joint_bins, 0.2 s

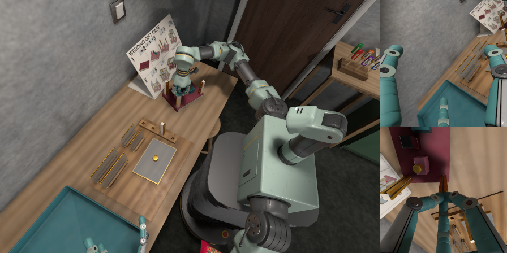R joints 85 61 -73 111 -133 128 72, 442 -329 146, 1 0 -100, -39 92 0, 0, tips 0 -7 146, 5 2 146, -5 2 146. L joints 19 46 32 118 -103 87 -142, 457 339 321, 68 -73 -7, -73 -68 -10, 142, tips 0 82 147, 71 -41 147, -71 -41 147. Torso joints 282. Camera 332 302 928, 1 -50 -86, -96 -24 13

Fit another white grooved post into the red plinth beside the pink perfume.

135 128 128 129 129 135 126 4 128 112 136 147 139 140 109 139 140 127 128 130 128 129 129 127 255 128 128 128 128 128 128 128 128 128 128
